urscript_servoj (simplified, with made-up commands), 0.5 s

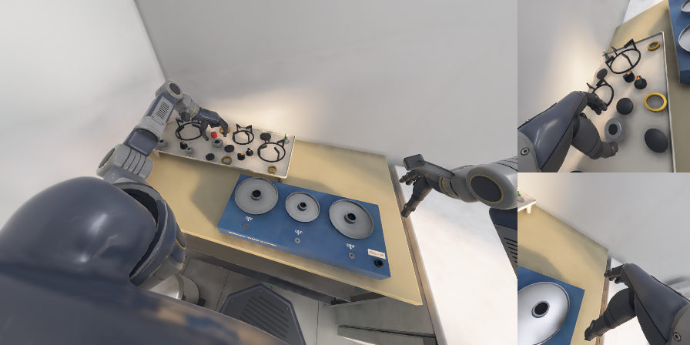R joints 46 67 -61 108 45 -97 41, 514 -197 209, 0 0 -100, 100 0 0, 96, tips 15 -12 123, 21 106 124, 4 106 125, -13 107 122, -28 104 102. L joints 62 74 -61 42 93 -80 -66, 558 500 123, 2 -2 -100, -78 63 -2, 63, tips 15 -8 124, 24 -86 125, 6 -86 125, -10 -40 66, -21 -39 60. Torso joints 634. Base. Head 28 50. Camera 102 38 611, 56 30 -77, 47 -88 0
right: servoj([0.8007, 1.1653, -1.0575, 1.8848, 0.7931, -1.6943, 0.7133])
right: rq_move(0)
right: set_thumb([0.015, -0.012, 0.123])
right: set_index([0.021, 0.106, 0.124])
right: set_middle([0.004, 0.106, 0.125])
right: set_ring([-0.013, 0.107, 0.122])
right: set_little([-0.028, 0.104, 0.102])
left: servoj([1.0853, 1.2953, -1.0612, 0.7409, 1.6159, -1.3958, -1.1454])
left: rq_move(87)
left: set_thumb([0.015, -0.008, 0.124])
left: set_index([0.024, -0.086, 0.125])
left: set_middle([0.006, -0.086, 0.125])
left: set_ring([-0.010, -0.040, 0.066])
left: set_little([-0.021, -0.039, 0.060])
set_torso([0.634])
set_base([0.000, 0.000, 0.0000])
set_head([0.4901, 0.8733])

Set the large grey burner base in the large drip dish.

left: servoj([1.0896, 1.3041, -1.0981, 0.7265, 1.6506, -1.3673, -1.1526])
set_base([0.000, 0.000, 0.0001])
set_head([0.4871, 0.8729])
